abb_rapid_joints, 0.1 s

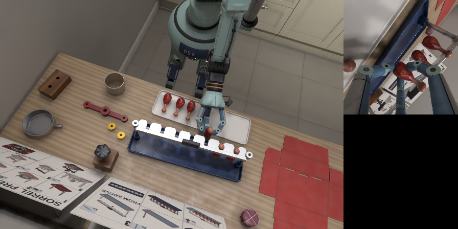R joints -19 30 135 12 -51 -8, 507 145 78, 84 13 -53, 51 14 85, 28, tips 0 -22 144, 19 11 144, -19 11 144. Torso joints 280. Base. Camera 908 41 910, -46 -5 -89, -27 96 9
MoveAbsJ [-18.8,30.4,135.2,12.1,-51.3,-7.6], vmax, fine, tool0;
g_MoveTo 28.3;
Set_thumb [0.0,-22.4,144.1];
Set_index [18.9,11.0,143.7];
Set_middle [-19.4,10.7,143.7];
Set_torso [280.0];
Set_base [0.0,0.0,0.0];

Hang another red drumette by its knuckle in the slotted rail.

MoveAbsJ [-19.9,36.0,134.7,14.6,-65.3,-8.2], vmax, fine, tool0;
g_MoveTo 13.5;
Set_thumb [0.0,5.2,128.0];
Set_index [-14.8,-8.1,118.7];
Set_middle [14.4,-8.3,118.7];
Set_base [0.2,-0.1,0.0];
